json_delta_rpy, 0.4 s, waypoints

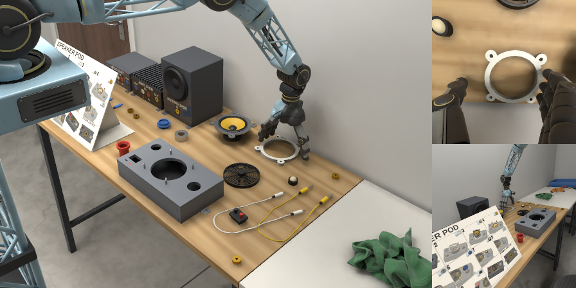R 872 -71 44, -1 0 -100, -9 100 1, 152, tips 0 -89 176, 30 87 178, 0 87 178, -30 88 178. Base. Camera -166 -977 996, 51 64 -58, 78 -62 0

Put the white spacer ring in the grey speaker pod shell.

{"arm": {"position": {"x": -1.4, "y": 15.0, "z": 0.3}, "thumb": {"thumb_x": 0.0, "thumb_y": -3.1, "thumb_z": -0.1}, "index": {"index_x": 0.0, "index_y": 2.0, "index_z": 0.3}, "middle": {"middle_x": 0.0, "middle_y": 3.0, "middle_z": 0.1}, "ring": {"ring_x": 0.0, "ring_y": 2.1, "ring_z": 0.3}}}
